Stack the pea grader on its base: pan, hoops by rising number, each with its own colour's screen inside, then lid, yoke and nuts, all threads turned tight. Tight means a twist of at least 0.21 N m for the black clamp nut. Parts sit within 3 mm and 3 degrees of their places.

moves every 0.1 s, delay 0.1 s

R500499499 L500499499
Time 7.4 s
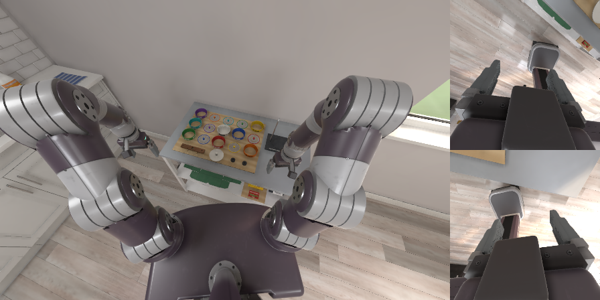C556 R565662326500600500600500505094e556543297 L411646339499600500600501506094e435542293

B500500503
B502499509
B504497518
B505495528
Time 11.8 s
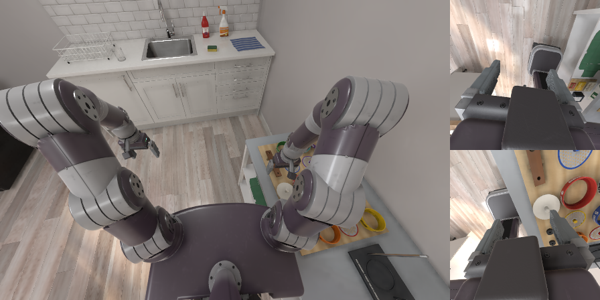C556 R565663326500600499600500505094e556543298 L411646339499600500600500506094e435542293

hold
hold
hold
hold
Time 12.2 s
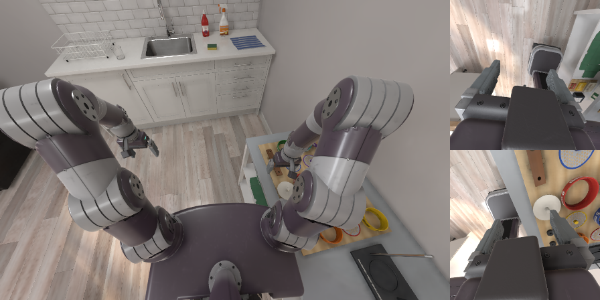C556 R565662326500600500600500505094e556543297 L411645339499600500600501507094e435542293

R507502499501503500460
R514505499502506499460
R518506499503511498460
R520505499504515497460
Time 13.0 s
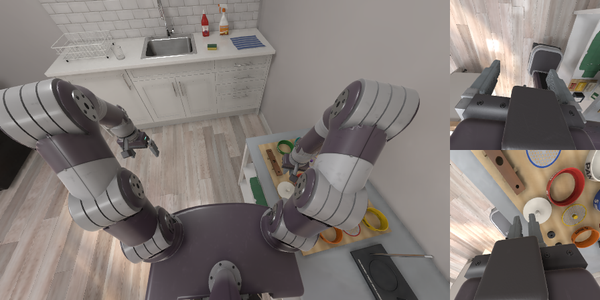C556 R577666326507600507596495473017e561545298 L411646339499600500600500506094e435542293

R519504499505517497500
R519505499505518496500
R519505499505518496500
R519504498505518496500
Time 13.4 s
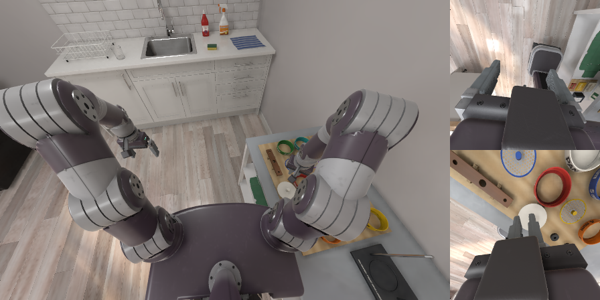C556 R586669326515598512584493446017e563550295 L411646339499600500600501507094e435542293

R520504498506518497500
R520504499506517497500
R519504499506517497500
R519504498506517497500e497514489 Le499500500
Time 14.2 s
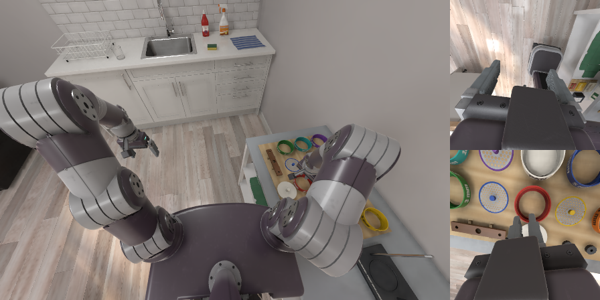C556 R602674325530594516550500413017e563561287 L411645339499600500600501506094e435542293

R510502498501504499500e503503501
hold
hold
hold
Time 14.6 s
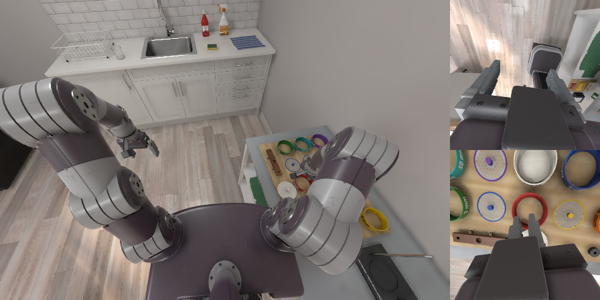C556 R606675325532593516545500411017e564563287 L411646339499600500600501507094e435542293

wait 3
R500499499
hold
hold
R505501498500502500500
R511503497500505501500
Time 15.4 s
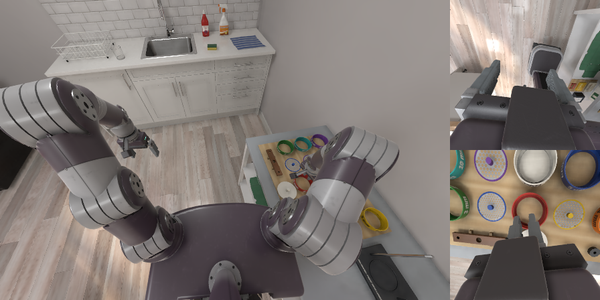C556 R606675325532593516545500411017e564562287 L411646339499600500600501506094e435542293

R515504496500510502500
R516504496500515503500e517499513 Le501500500
R516504495500517504500e518500512
R516504495500517504500e516501511 Le500500501
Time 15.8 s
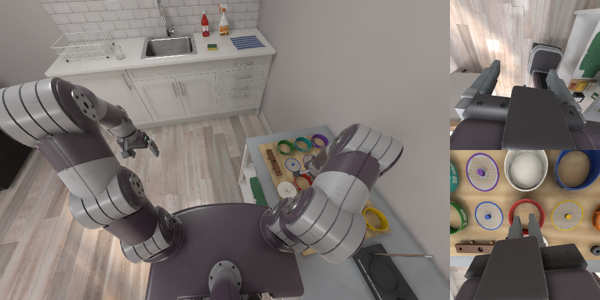C556 R611676324531594511532501405017e570563291 L411646339499600500600501506094e435542293

R515503496500516503500e514502508
R515504495500516503500e514504508 Le500500500
R515504496500516502500e514504507
R515504495500517502500
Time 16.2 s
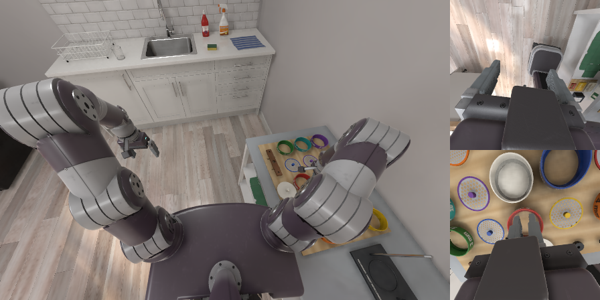C556 R619679322527596503505502400017e578565296 L411646339500600500600500506094e435542293

R515504496500517502500
R515504496500517503500
R515504496500517502500
R514505495500516502500
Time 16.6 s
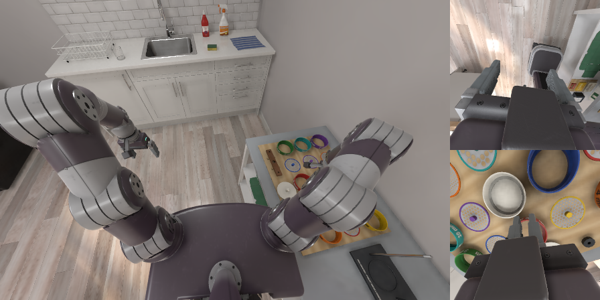C556 R625682320523597497479502402017e584568298 L411647339500600500600500506094e434542293

R514507495500516502500
R514508496500515501500
R512510497500510501500
R509511497500505500500
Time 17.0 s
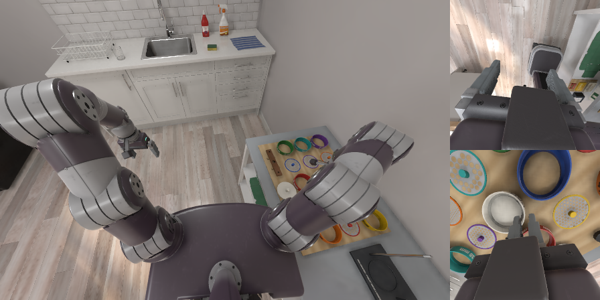C556 R630685319519598492459500409017e588572299 L411646339499600500600501506094e434542293

R504507498
hold
hold
hold
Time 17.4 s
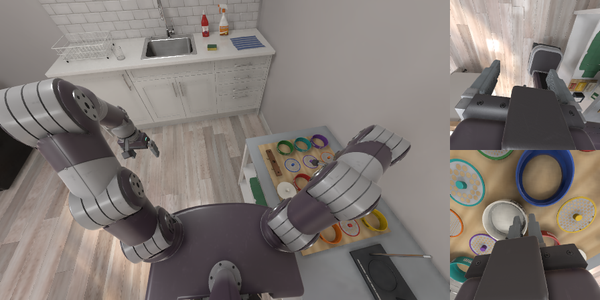C556 R633688318519598491455500411017e591575300 L411646339499600500600501507094e434542293

hold
R499507500
R498514500
R498517500
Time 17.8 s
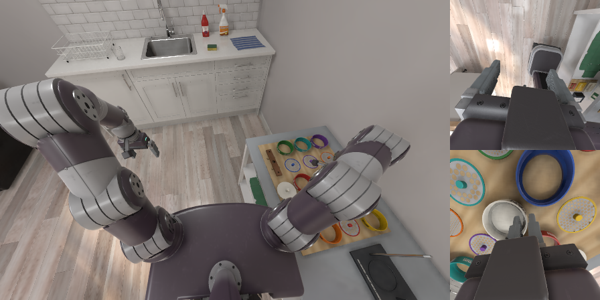C556 R633689318519598491455500411017e591576300 L411646339499600500600501506094e434542293

R499515499500499500500
R499509499
hold
hold
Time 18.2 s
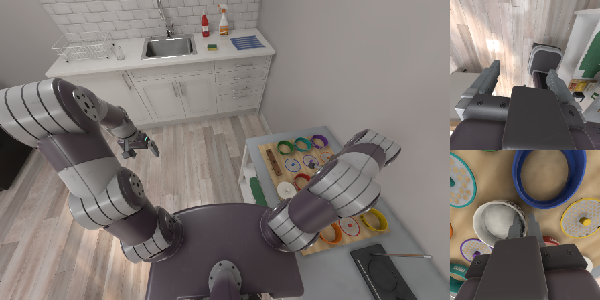C556 R632696318519598491456500410017e592581302 L411646339499600500600501506094e434542293

R499499499500500500483
hold
hold
R500499499
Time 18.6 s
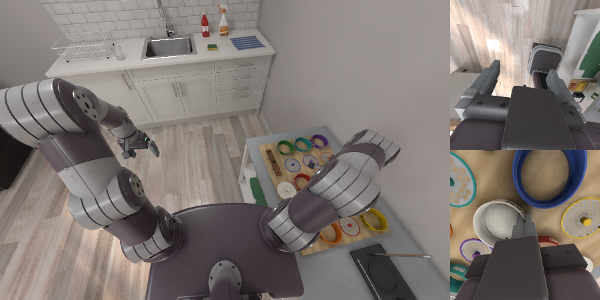C556 R632696319519598490456500410005e592581302 L411646339499600500600501506094e434542293

hold
hold
R500491499
R500482498
R500474490
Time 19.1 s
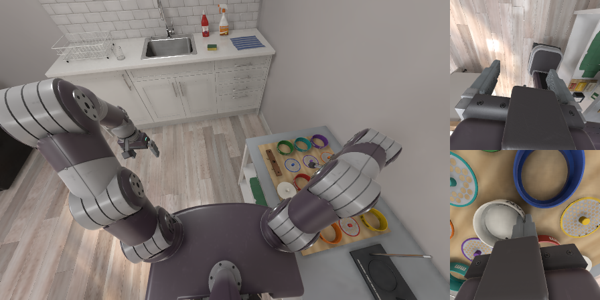C556 R632694319519598491456500410005e592580301 L411646339499600500600501507094e434542293

R499472480
R500477466499502501500
R501486454499503501500
R501494447499503501500
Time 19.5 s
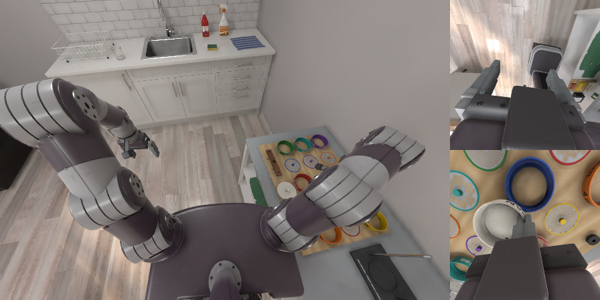C556 R632684308518598490454499411005e590571295 L411647339499600500600501506094e435542293

R501498445499503501500
R501499444499503501500
R501499444500504500500
R501500444499504500500
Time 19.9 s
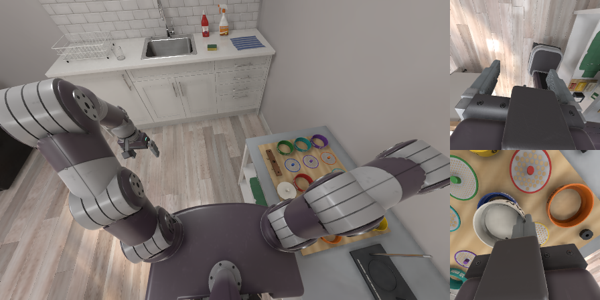C556 R632683285516598490451499413005e591567282 L411646339499600500600501506094e434542293

R501500445499503500500
R501499444499503500500
R501499444499504500500
R501499444499504500500
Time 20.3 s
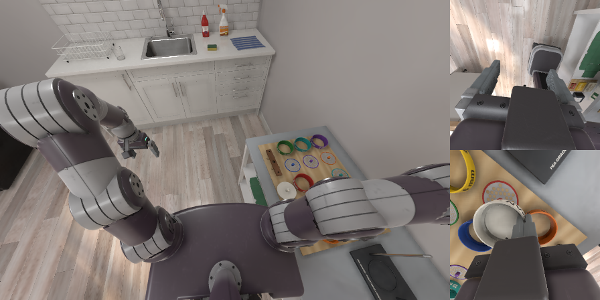C556 R632683262515598489447499415005e593565269 L411646339499600500600501506094e434542293

R501500444498503500500
R502500445498503500500
R504500445499504500500
R507500447499504500500
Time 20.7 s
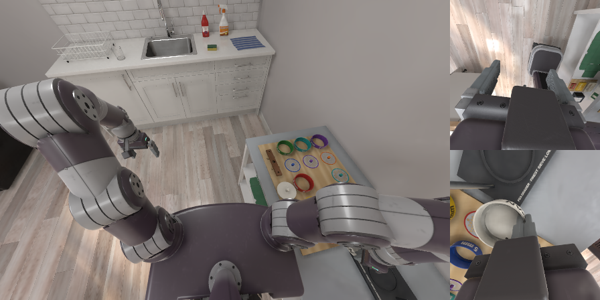C556 R633684239514598487443498418005e596565255 L411646339500600500600500506094e434542294

R511502449499503499500
R519504455499503499500
R526506463499503498500
R533508478500502498500
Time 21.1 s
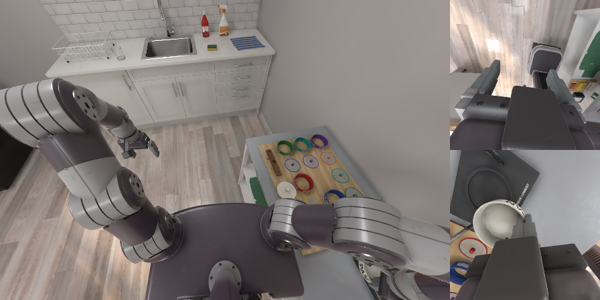C556 R639685220514598487439498421005e601567242 L411646339500600500600500506094e434542294

R537509492500501498500
R532508501500500498500
R522505504
R511502503
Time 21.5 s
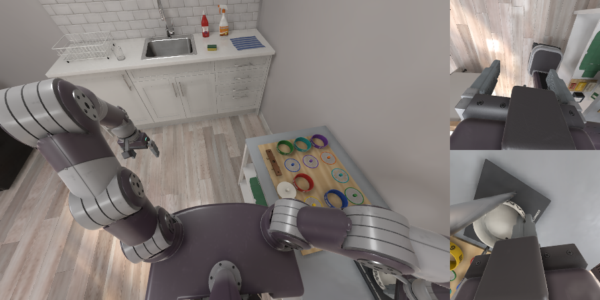C556 R653689216516598486438499422005e608576239 L411646339499600500600501507094e434542294

hold
hold
hold
hold
hold
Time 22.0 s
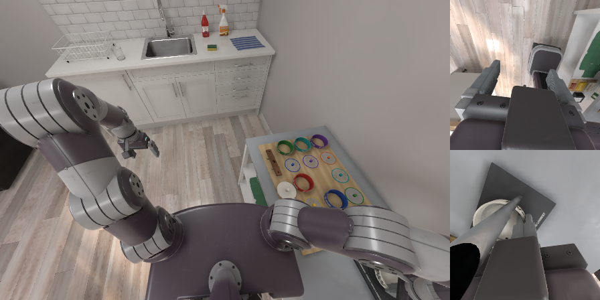C556 R654690216516598486438499422005e609577240 L411646339499600500600501506094e434542294

hold
R499498501
hold
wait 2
R497504502
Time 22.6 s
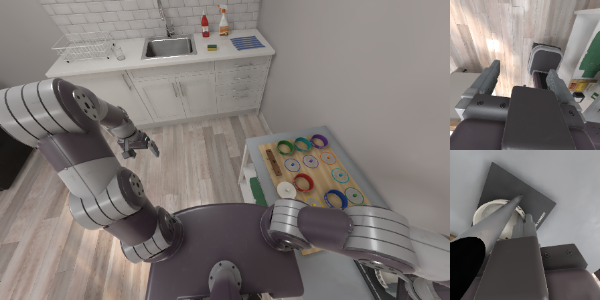C556 R654689217516598486438499422005e608577240 L411646339499600500600501506094e434542294

R495509503
R496511503
R498509501
hold
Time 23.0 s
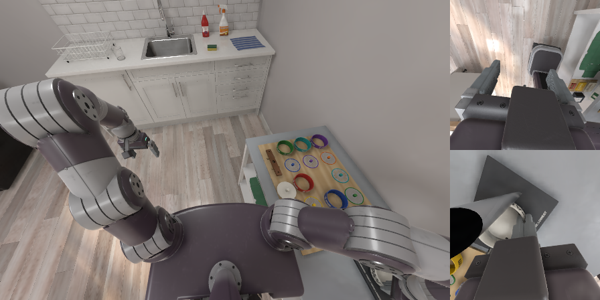C556 R653693218516598486438499422005e609579240 L411646339499600500600501506094e434542294

R499501500
hold
hold
R499501500501500500510
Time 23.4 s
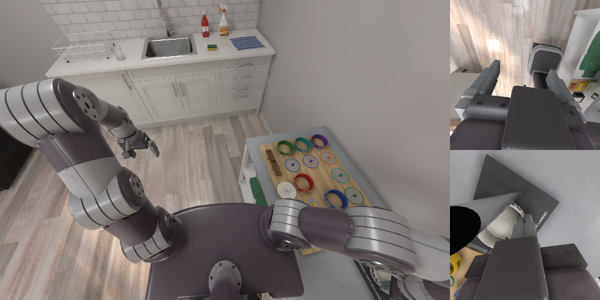C556 R653694217516598486438500422005e610580240 L411646339499600500600501506094e434542294

hold
hold
hold
R499497500
R499487500
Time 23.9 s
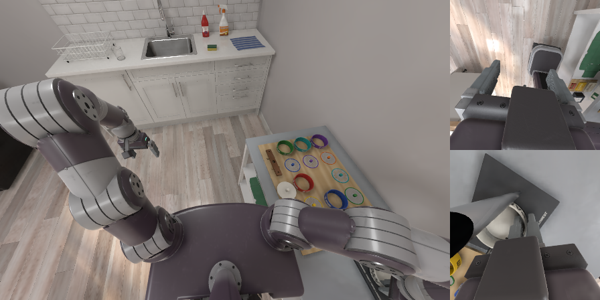C556 R653694217516598487438500422015e610580239 L411646339499600500600501506094e434542294

R498478500
R489478502500500501500
R478484505500499502500
R464490511500495504500
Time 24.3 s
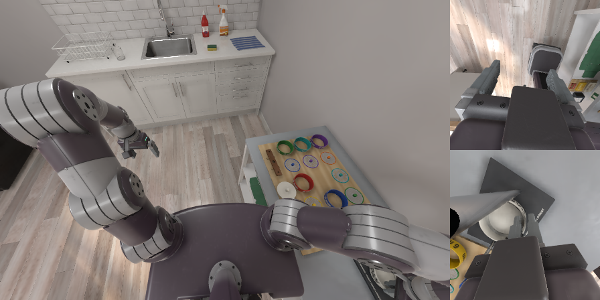C556 R650687218516598487438500422015e605572241 L411646339499600500600501507094e434542294

R455494518501491505500
R459496529502487506500
R467497540503484506503
R478498550503482505500
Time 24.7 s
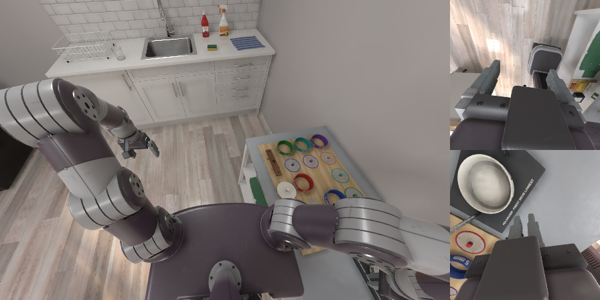C556 R635684226511599490448497415015e601566243 L411646339499600500600501507094e435542294

R485499555503482505500
R489498557502482504500
R489498557502481504500
R489498557503481503500
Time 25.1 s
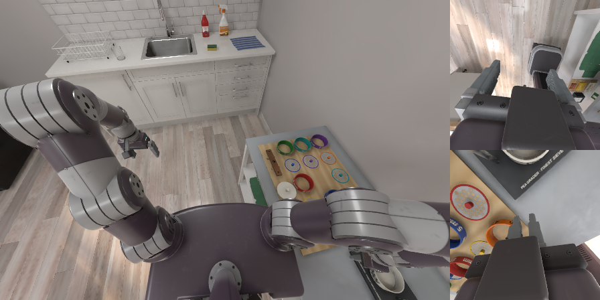C556 R628684248507600495472497404018e600562255 L411646339499600500600501506094e434542294

R489499558503481502500
R489499557502481501500
R489499558502481501500
R489499558502481500500
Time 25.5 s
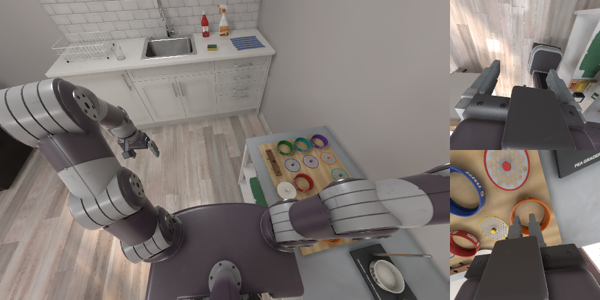C556 R623683275504600499503499400018e599560274 L411646339499600500600501506094e434542293

R490499557502481499500
R490499558502481499500
R490500558502481498500
R490501558503481497500
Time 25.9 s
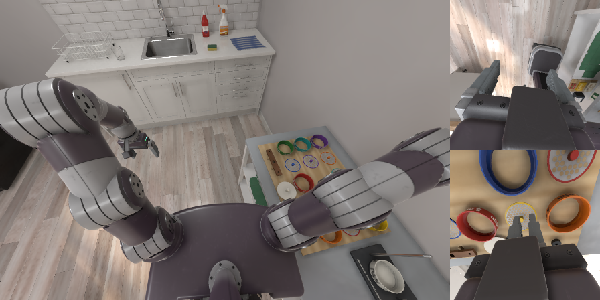C556 R620683296505600501527500404018e596560286 L411646339499600500600501506094e434542293

R490501557504481497500
R490500558504481496500
R490500558504481496500
R490501557504482496500
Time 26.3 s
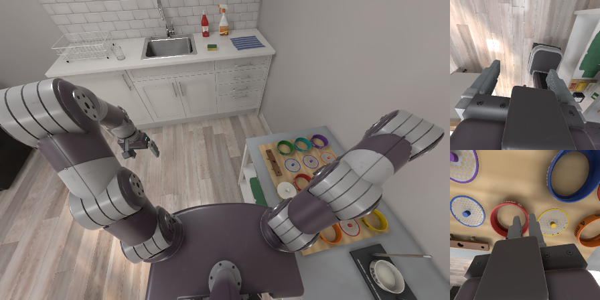C556 R616683320509599506552501415018e590563300 L411646339499600500600501506094e434542293

R489501557504482496500
R489500558504481497500
R489500557503481497500
R489500556502483498500
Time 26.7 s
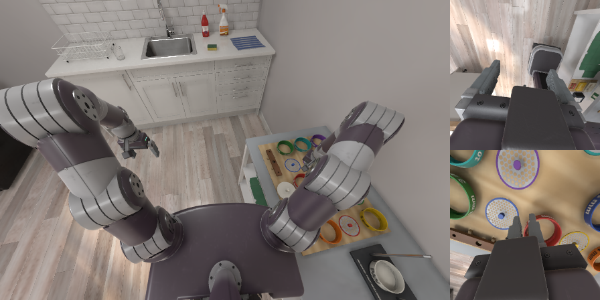C556 R613684344512598513573500432018e584567311 L411647339499600500600501506094e434542293

R489500556502485499500
R490502552502488499500
R491505545501492500500
R493508531
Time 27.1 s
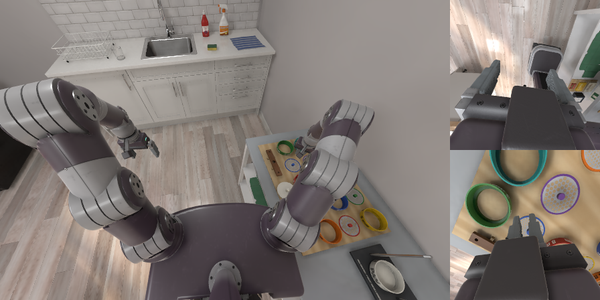C556 R608685369511598517587499451018e580576323 L411647339499600500600501506094e435542293

R496510517
R499506507
hold
R499500500
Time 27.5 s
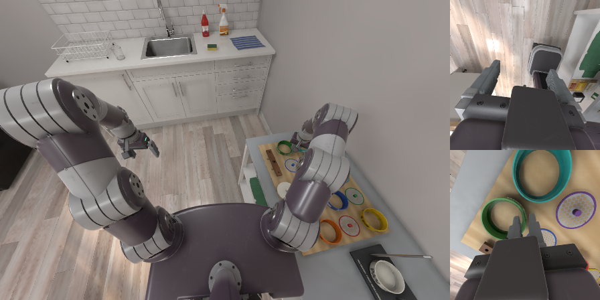C556 R607688376510598517588500452018e579580326 L411647339499600500600501506094e435542293

R499500499501500500500
hold
hold
hold
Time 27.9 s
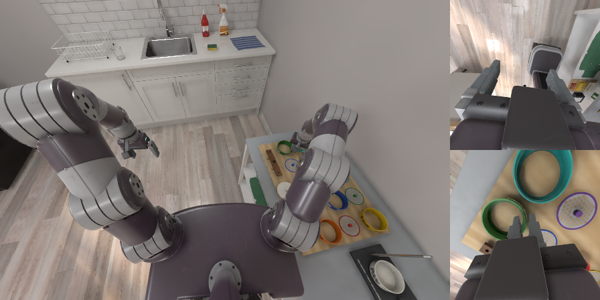C556 R607688376510598518588500452018e579580326 L411647339499600500600501506094e435542293

hold
hold
R500498498
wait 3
R500507500
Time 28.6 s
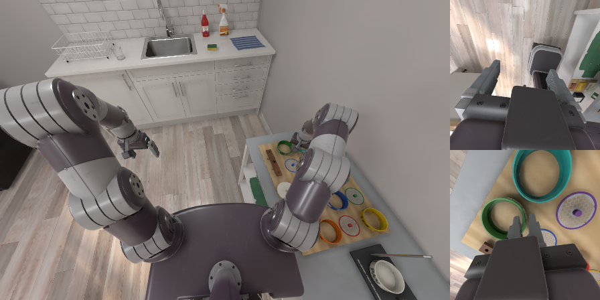C556 R607688376510598518588500452018e579580326 L411646339499600500600501506094e435542293

R499514501
R499518501
R500515500
R500509499
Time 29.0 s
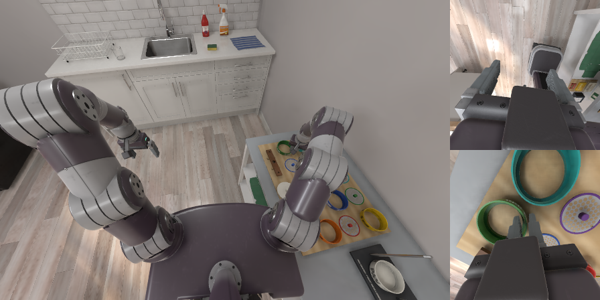C556 R607694376510598518588500452018e580584327 L411646339499600500600501506094e434542293

hold
hold
R499499499500500500482
hold
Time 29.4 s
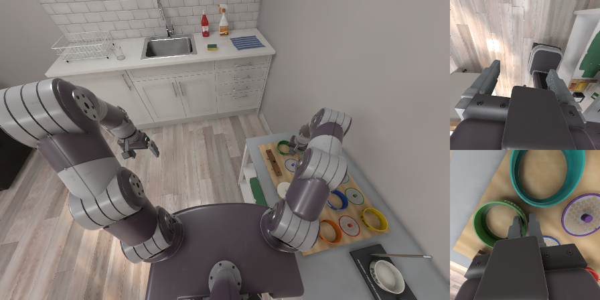C556 R607696376510598518588500452005e580586328 L411646339499600500600501506094e435542293

R500499499
hold
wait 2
R500490499
R500481497
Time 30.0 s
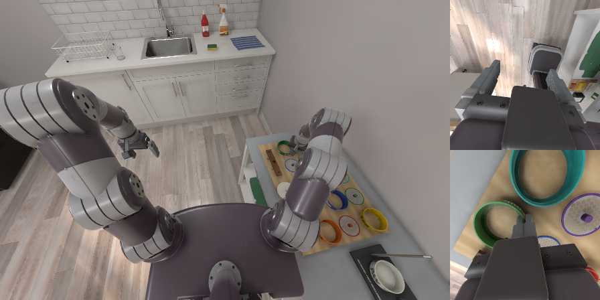C556 R607696376510598518588500452004e580586328 L411646339499600500600501506094e434542293

R501473489
R503470479500501500500
R506476464500505500500
R508486451499509500500
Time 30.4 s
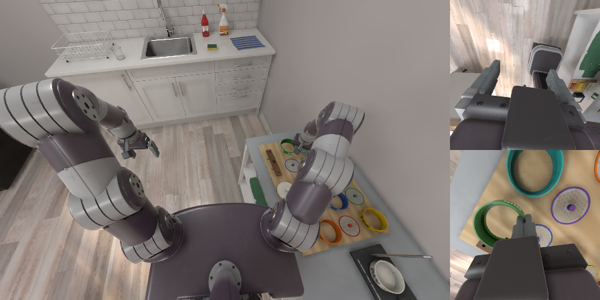C556 R609684367511598518586500449004e580573321 L411647339499600500600501507094e435542293

R509493444498513501500
R510496442498516502500
R510498442498518502500
R509498441497519503500
